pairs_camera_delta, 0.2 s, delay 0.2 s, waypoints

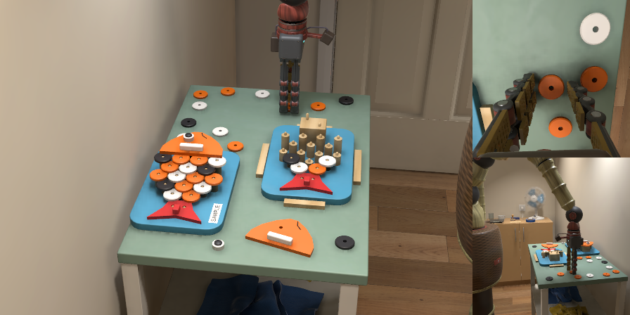R 128 -137 1791, 1 84 55, 15 -54 83, 43. Base. Camera 1669, -2 -84 -55

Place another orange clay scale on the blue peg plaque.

position x=+0 y=+2 z=+2 rotation rx=+0.1 ry=-0.2 rz=+0.2 | base forward=-1 left=+0 turn_left=+0.0
